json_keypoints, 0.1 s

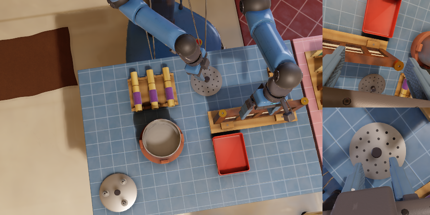R 387 -75 87, 28 25 -93, 67 -74 0, 42. L 631 -31 267, 16 -28 -95, -29 -93 22, 94. Camera 697 -427 1485, -18 10 -98, 47 88 0
{"right": {"points": [353.8, -105.2, 198.4, 366.8, -51.9, 87.2, 407.9, -97.8, 87.1]}, "left": {"points": [612.2, 2.0, 380.9, 614.9, -84.2, 279.9, 647.7, 22.0, 254.5]}}

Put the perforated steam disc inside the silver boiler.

{"right": {"points": [359.1, -99.9, 177.1, 372.0, -46.8, 65.9, 413.1, -92.6, 65.8]}, "left": {"points": [612.4, 2.0, 380.4, 615.0, -84.2, 279.3, 647.8, 22.0, 253.9]}}
